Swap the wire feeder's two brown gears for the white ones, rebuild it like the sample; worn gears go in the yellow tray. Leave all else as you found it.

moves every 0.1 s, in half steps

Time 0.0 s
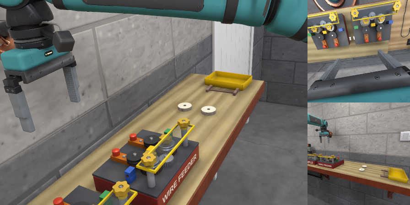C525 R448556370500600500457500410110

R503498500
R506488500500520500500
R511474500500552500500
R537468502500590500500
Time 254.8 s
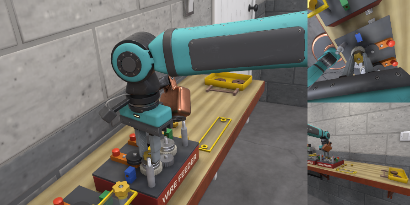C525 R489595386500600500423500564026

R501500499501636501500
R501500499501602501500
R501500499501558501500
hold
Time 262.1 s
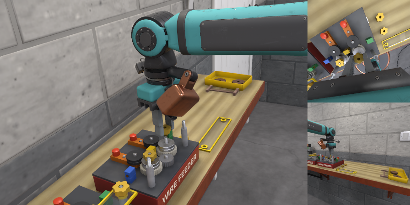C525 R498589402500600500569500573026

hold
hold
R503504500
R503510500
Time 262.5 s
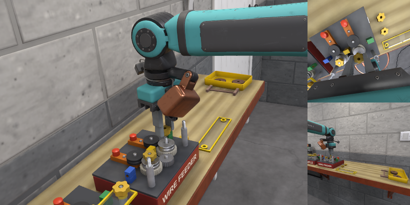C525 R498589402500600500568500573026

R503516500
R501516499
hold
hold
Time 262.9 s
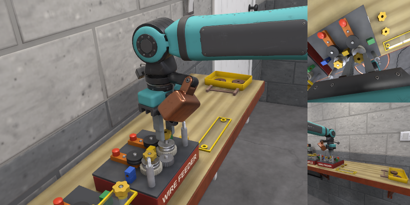C525 R498592402500600500568500573026

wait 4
R501500501
hold
hold
hold
R503504500
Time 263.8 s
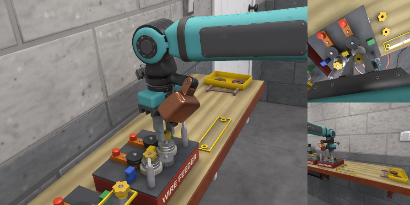C525 R498592402500600500568500573026

R503512500
R501514499
R501510499500508500500
R503502500500546500500
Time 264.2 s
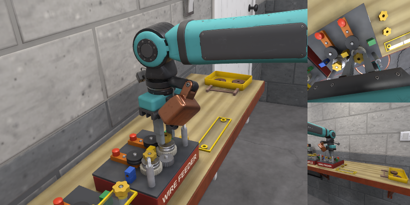C525 R498594402500600500568500573026

R503502500500590500500
R503502500500622500500
R503502500500634500500
R503502500500636500500
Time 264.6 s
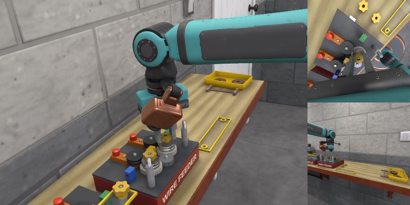C525 R498594402500600500598500521026

R503502500500636500500
R503502500500636500500
R503502500500638500500
R503502500500638500500
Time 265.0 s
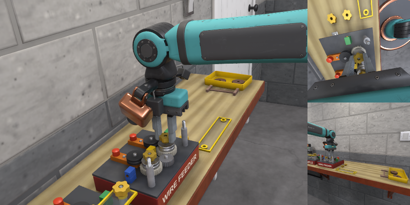C525 R498594402500600500582500443026

R503502500500638500500
R503502500500636500500
R503502500500636500500
R503502500500638500500
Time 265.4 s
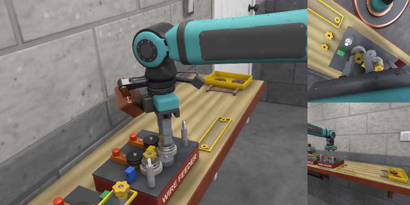C525 R498594402500600500515500401026

R503502500500638500500
R503502500500638500500
R503502500500636500500
R504502499500636500500
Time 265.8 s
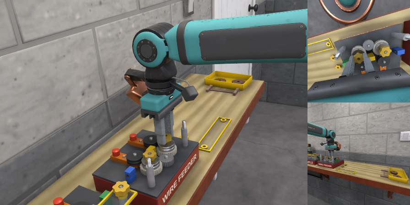C525 R498595402500600500438500421026

R504502499500636500500
R504502499500638500500
R504502499500638500500
R503502500500638500500
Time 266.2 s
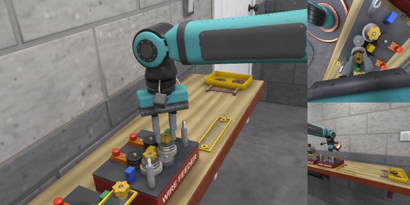C525 R498595402500600500400500491026

R503502500500638500500
R501502499501638501500
R501502499501636501500
R501502499500636500500
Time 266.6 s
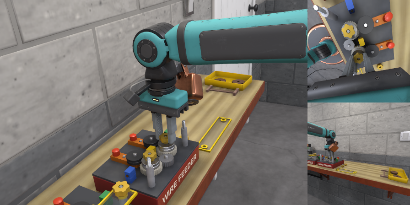C525 R498595402500600500425500566026

R501502499500636500500
R503502500501638501500
R503502500501638501500
R503502500500616500500
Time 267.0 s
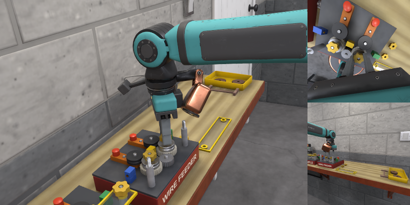C525 R498595402500600500497500600026

R503502500500574500500
hold
hold
hold
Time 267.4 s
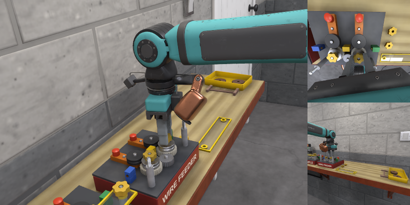C525 R498595402500600500529500596026

R503502500500500500514
hold
hold
R501498499
R501498499501496501500
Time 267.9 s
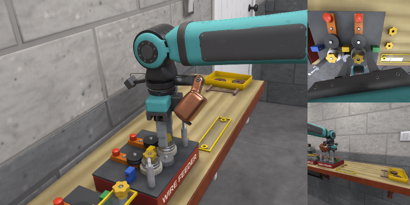C525 R498595402500600500529500596040

R501498499501460501500
R501498499500418500500
R501498499501382499500
R500498500501366499500
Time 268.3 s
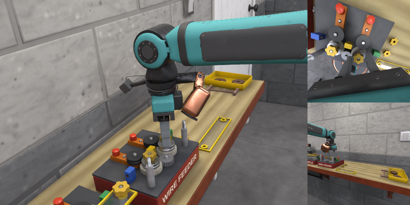C525 R498595402500600500491500600040

R501496499500362500500
R501496499500360500500
R501498499500360500500
R503498500500360500500
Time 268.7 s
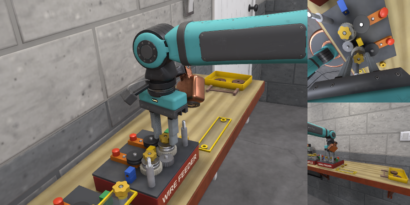C525 R498595402500600500420500560040

R503498500500360500500
R503498500501360501500
R501498499501360501500
R501498499501360501500
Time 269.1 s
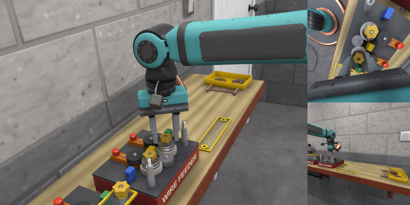C525 R498595402500600500402500480040

R501498499500360500500
R501498499500360500500
R501496499500362500500
R501496499500362500500
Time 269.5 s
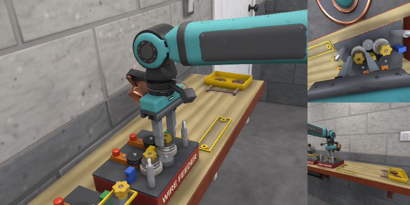C525 R498595402500600500449500414040

R503496500500362500500
R503498500500360500500
R503498500500360500500
R501498499500360500500
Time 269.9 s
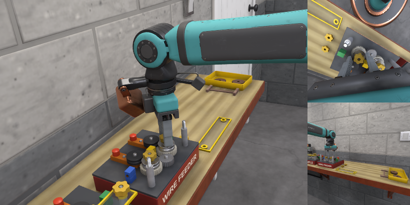C525 R498595402500600500530500405040

R501498499500360500500
R501498499500360500500
R501498499500360500500
R500498500500360500500
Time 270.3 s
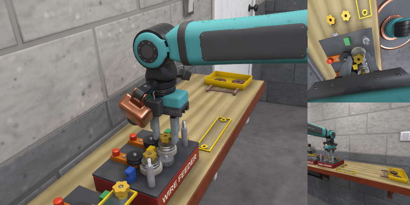C525 R498595402500600500591500459040

R500498500500360500500
R500498500500364500460
R503498500500398500500
R503498500500444500500
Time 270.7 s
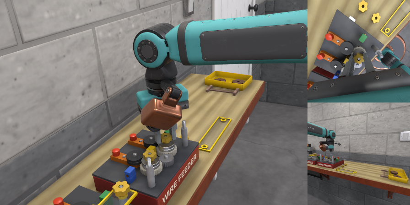C525 R498595402499600500593501536027

hold
R503498500501500499500
R503498500500538500500
R503498500500584500500
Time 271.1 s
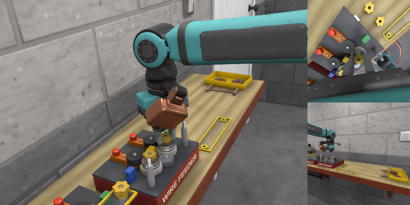C525 R498595402499600500592501540026

R503498500500622500500
R501498499500638500500
R501498499500640500500
R501498499500640500500
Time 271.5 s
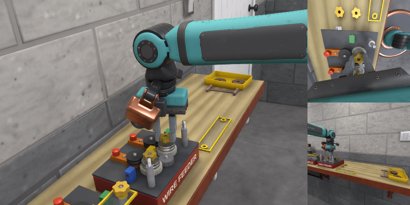C525 R498595402500600500594500465026

R501498499499640501500
R501498499499640501500
R501498499499640501500
R501498499499638501500
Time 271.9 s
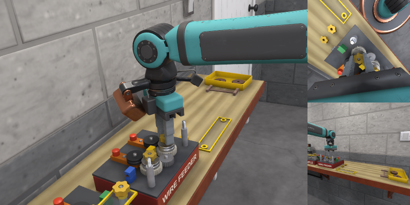C525 R498595402500600500536500407026

R501498499499640501500
R500498500500640503500
R500498500500640503500
R501498501500640503500
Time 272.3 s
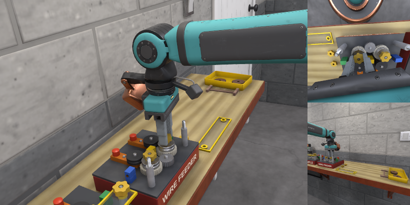C525 R498595402500600500455500411026

R501498501501640501500
R501498501501640501500
R501498501501640501500
R501498501501640501500
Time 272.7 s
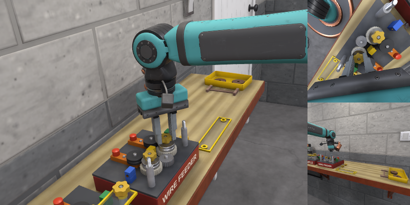C525 R498595402500600500404500474026

R501498501501640501500
R501498501501638501500
R501498501501640501500
R503498500501640501500
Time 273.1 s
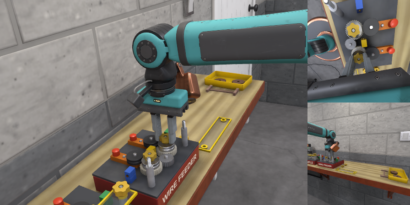C525 R498595402500600499416500554026

R503498500501640501500
R503498500501640501500
R503498500503640500500
R503498500501636499500
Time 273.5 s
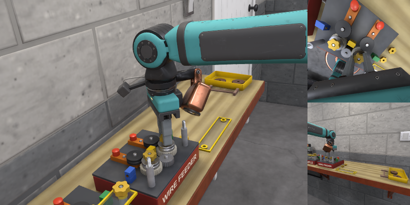C525 R498595402500600499484501599026

R503498500501602499500
R503498500501556499500
hold
hold
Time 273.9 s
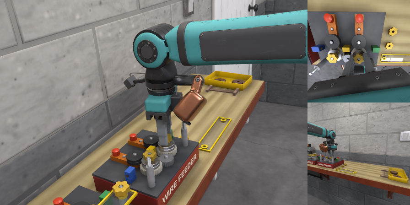C525 R498595402500600500529501596026

hold
R503498500501500499514
hold
hold
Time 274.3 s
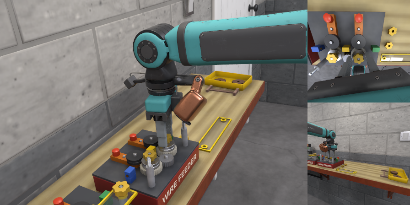C525 R498595402500600500529500596040

hold
R501498499500484500500
R501498499500442500500
R501498499500400500500
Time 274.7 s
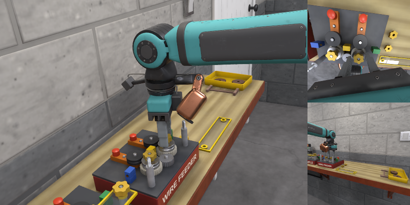C525 R498595402500600500519500598040

R503498500500374500500
R503498500500368500500
R501498499500368500500
R501498499500368500500
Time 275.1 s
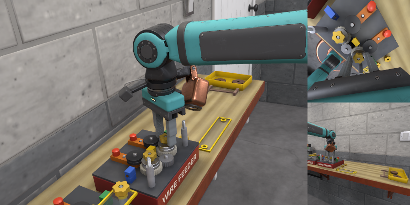C525 R498595402500600500438500578040

R501498499501366501500
R501498499501366501500
R501498499501366501500
R501498499500366500500
